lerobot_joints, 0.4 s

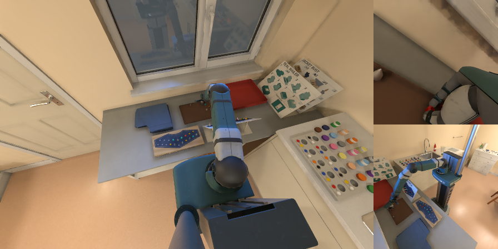R joints 12 81 64 -2 0, 736 -123 20, 0 0 -100, 98 -20 0, 2, tips 15 35 124, 16 59 126, 6 44 69. Torso joints 778. Base. Camera 6 160 933, 50 -9 -86, -19 -98 0
{"j1.pos": 11.6, "j2.pos": 80.9, "j3.pos": 64.4, "j4.pos": -2.3, "j5.pos": 0.2, "grip.pos": 2, "thumb_x.pos": 15.0, "thumb_y.pos": 35.1, "thumb_z.pos": 124.1, "index_x.pos": 15.6, "index_y.pos": 59.4, "index_z.pos": 125.7, "middle_x.pos": 6.4, "middle_y.pos": 43.9, "middle_z.pos": 68.6, "t1.pos": 778.1, "forward.pos": 0.0, "left.pos": 0.0, "turn_left.pos": 0.0}

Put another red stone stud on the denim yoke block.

{"j1.pos": 10.7, "j2.pos": 70.7, "j3.pos": 77.6, "j4.pos": -5.5, "j5.pos": 0.1, "grip.pos": 0, "thumb_x.pos": 15.2, "thumb_y.pos": 40.4, "thumb_z.pos": 122.6, "index_x.pos": 16.5, "index_y.pos": 53.1, "index_z.pos": 123.9, "middle_x.pos": 6.3, "middle_y.pos": 43.8, "middle_z.pos": 68.7, "t1.pos": 778.1, "forward.pos": 0.0, "left.pos": 0.0, "turn_left.pos": 0.0}
